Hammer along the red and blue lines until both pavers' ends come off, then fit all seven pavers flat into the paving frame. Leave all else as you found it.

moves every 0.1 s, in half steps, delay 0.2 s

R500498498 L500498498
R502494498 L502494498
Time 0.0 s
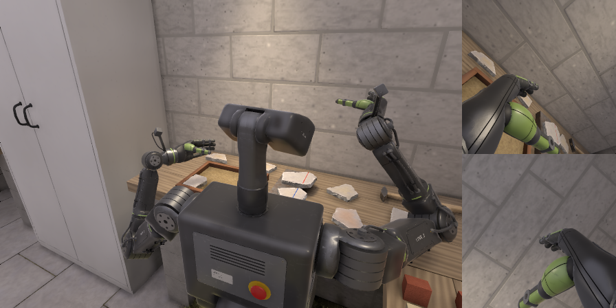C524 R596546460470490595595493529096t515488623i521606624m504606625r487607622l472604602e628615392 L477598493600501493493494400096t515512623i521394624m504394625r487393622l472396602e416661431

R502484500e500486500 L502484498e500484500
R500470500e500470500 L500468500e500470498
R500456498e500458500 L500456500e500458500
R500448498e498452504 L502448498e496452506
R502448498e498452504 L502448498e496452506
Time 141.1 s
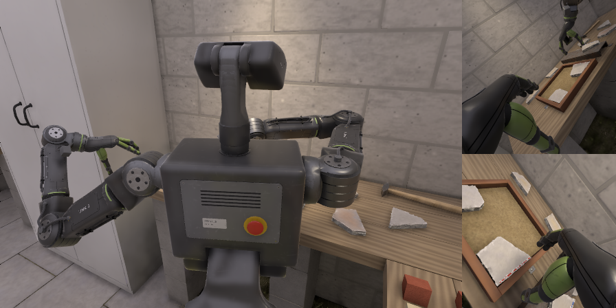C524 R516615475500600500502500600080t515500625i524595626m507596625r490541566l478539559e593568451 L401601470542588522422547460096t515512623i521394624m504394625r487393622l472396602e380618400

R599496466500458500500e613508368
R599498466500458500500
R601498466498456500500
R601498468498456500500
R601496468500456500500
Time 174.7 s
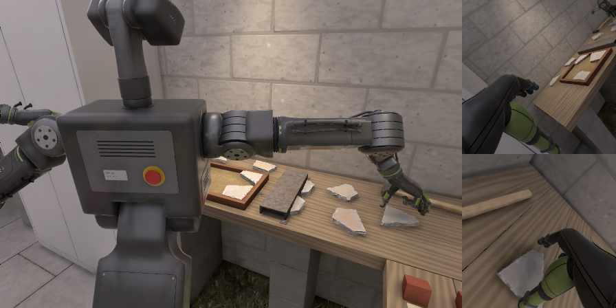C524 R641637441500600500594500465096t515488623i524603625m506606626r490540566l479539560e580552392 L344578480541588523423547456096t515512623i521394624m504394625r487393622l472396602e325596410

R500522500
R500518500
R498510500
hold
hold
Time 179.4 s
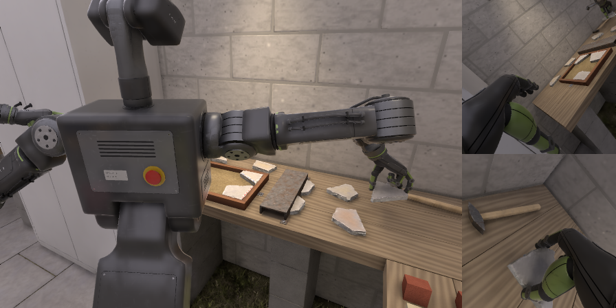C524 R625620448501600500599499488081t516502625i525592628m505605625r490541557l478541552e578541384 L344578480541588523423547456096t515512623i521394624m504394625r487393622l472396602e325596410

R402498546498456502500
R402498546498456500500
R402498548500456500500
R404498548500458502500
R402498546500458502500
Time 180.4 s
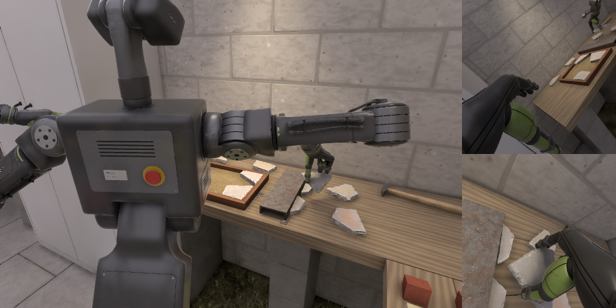C524 R572620473500600500576500565081t515502625i525592628m505604625r490542556l478542551e580545388 L344578480541588523423547456096t515512623i521394624m504394625r487393622l472396602e325596410

R404496546500456502500t499538496i496492501m503468499r500501500
R404496546500458502500
R402498546500458500500
R402498546500456500500e490554564
R404496546500456502500e484550567
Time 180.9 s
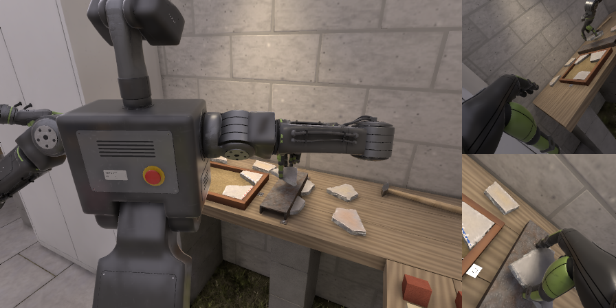C524 R546620485500600500544500590082t514502625i524593628m506605625r490543556l478542551e580558399 L344578480541588523423547456096t515512623i521394624m504394625r487393622l472396602e325596410

R406496545500456502500e480546569
R404500544500456500500e475546573
R406496543500458500500t502538496
R407500541500458502500
R415504539502462502500
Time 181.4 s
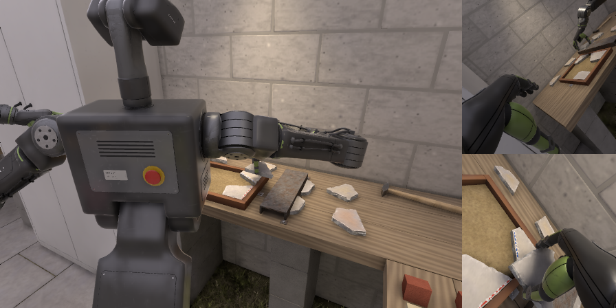C524 R519620497500600500504500600082t514502625i524593628m507604625r490543556l478542551e576573418 L344578480541588523423547456096t515512623i521394624m504394625r487393622l472396602e325596410

R433516530502470500500
R457534520500480500500
R478546509500490500500
R492542500
R500528496
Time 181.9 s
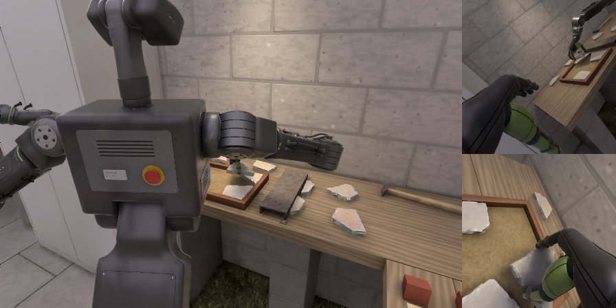C524 R501626506500600499476501597081t514502625i524593628m507604625r490543556l478542551e567582433 L344579480541588523423547456096t515512623i521394624m504394625r487393622l472396602e325596410

R502512496t503538496
R502500498
R502496498500498500500
hold
hold
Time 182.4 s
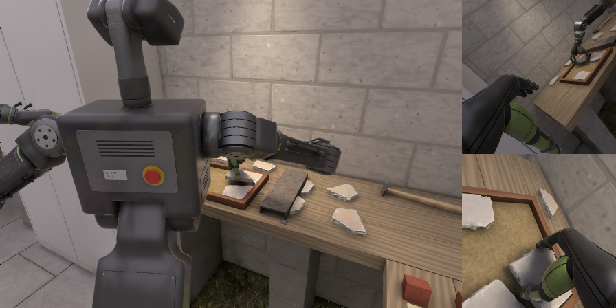C524 R500632506500600500476500597081t516502625i524592628m507604626r490543556l478542551e566585433 L344578480541588523423547456096t515512623i521394624m504394625r487393622l472396602e325596410

R500496496502498496500
R500496492506494490500
R500498488507490486500
R501500486505490484500
R502500488505490486500
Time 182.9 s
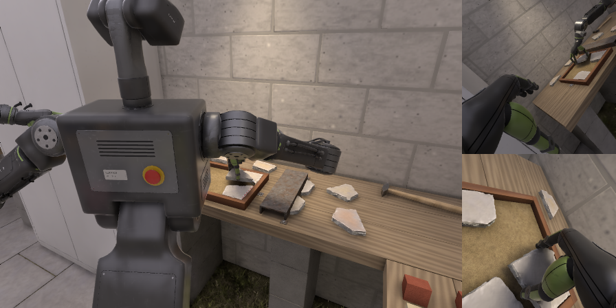C524 R500632505505600502472499596081t516502625i524592628m507604626r490543556l478542551e566585433 L344578480541588523423547456096t515512623i521394624m504394625r487393622l472396602e325596410

R500500492506492490500
R500508494
R500514496500498498500
R504512496t499538496i497493501
R508506494
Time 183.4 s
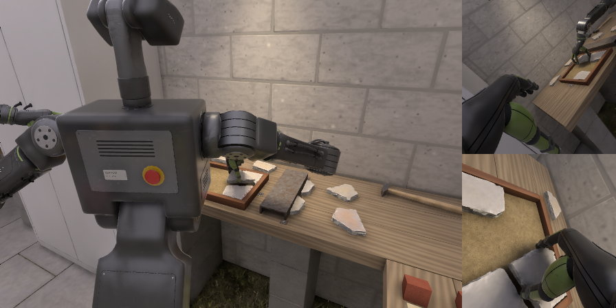C524 R501634504514599507466498594081t517501625i524592628m507604626r490543556l478542551e565586432 L344578480541588523423547456096t515512623i521394624m504394625r487393622l472396602e325596410

R510502492
R510498492
R506496494
Rm501467498
hold
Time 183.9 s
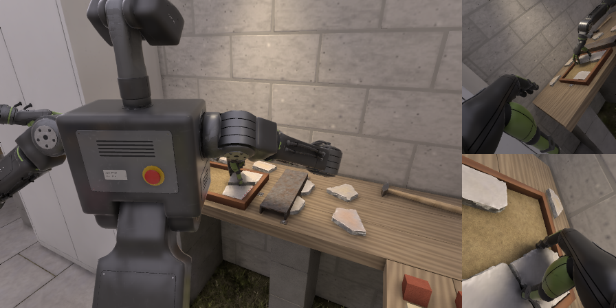C524 R502636503514599507466498594082t516502625i524593628m507604626r490543556l478542551e566586431 L344578480541588523423547456096t515512623i521394624m504394625r487393622l472396602e325596410

hold
Re502494502
R502500498t499529499i498495501m501475500
Rt500510500i499498500m500491501
Rt500499500i500501500m500501500
Rt500497500i500502500
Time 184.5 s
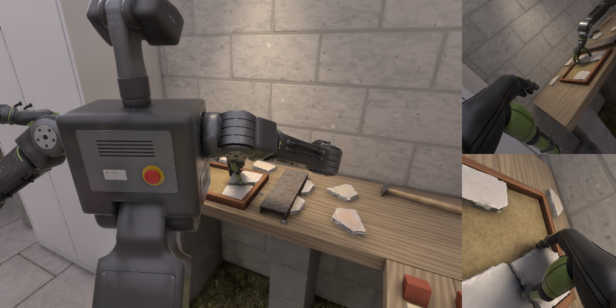C524 R502637503514599507466499594082t516501625i524593628m507604626r490543556l478542551e566585431 L344578480541588523423547456096t515512623i521394624m504394625r487393622l472396602e325596410

Rt500496501
hold
R502498498t500492499i500506499r500498503l500499501
Rt499493498i500509498r500498507l501498505
Ri500509497l500498504
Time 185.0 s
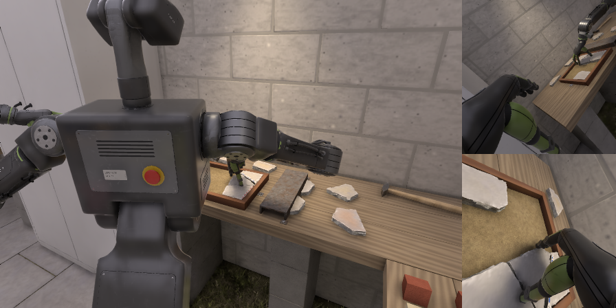C524 R502636502514599507466499594088t516496625i524593628m507605626r490543556l478542551e566585431 L344578480541588523423547456096t515512623i521394624m504394625r487393622l472396602e325596410

Rt499496499i500506498r500499503l501498506
Ri500504499r500500502
Rr500500502l501500504
Ri500504499r500500502l500500502
Ri500502499r500500502
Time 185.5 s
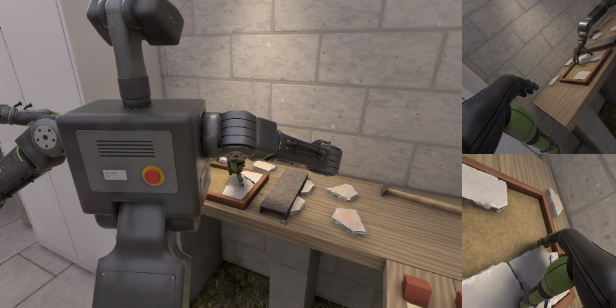C524 R502636502514599506466499594096t515488623i524602626m507605626r490540563l479539558e566585431 L344578480541588523423547456096t515512623i521394624m504394625r487393622l472396602e326596410

R502496498r500500502
R502480498
R502462500
R504440500
R510424498502500500500t500499500i500505499m500501500
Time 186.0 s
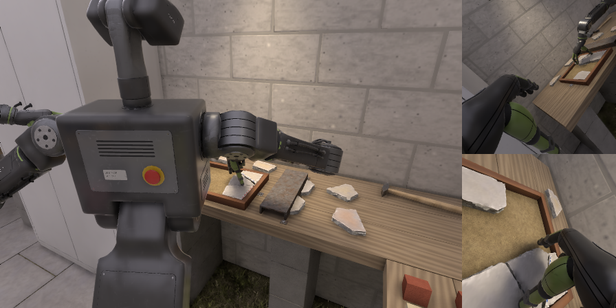C524 R502634502514599507466499594096t515488623i524601626m507605626r490540566l478539559e567585431 L344578480541588523423547456096t515512623i521394624m504394625r487393622l472396602e326596410

R532426491506498500500
R556438486510498502500
R579464479516498501500
R595486475518496501500
R603496472518496499500
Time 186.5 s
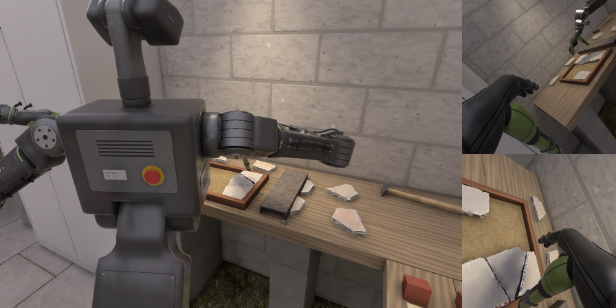C524 R510617501514598513465493593096t515487623i524605624m507606626r490540566l478539559e572576426 L343579480541588523423547456096t515512623i521394624m504394625r487393622l472396602e325596410

R603498474518496499500
R601500476514498497500
R601500478510498496500
R601500478506498496500
R601500478504498494500
